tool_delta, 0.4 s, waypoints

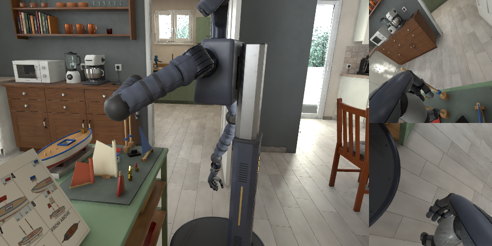R 241 870 1493, 58 81 -7, -74 56 37, 31, tips 15 24 124, 21 70 125, 4 70 125, -12 70 122, -28 73 110. L -244 324 1263, -3 100 5, 30 5 -95, 11, tips 15 -28 124, 15 -65 125, 6 -44 74, -10 -40 66, -21 -39 60. Base. Camera 1286, 0 27 96, 100 -1 0

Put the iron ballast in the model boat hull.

R500500500500500500501t500500500i500500500m500500500r500501500l500500500 L475530570497520486501t500500500i499499500m500500500r500500500l500500500 B500500500
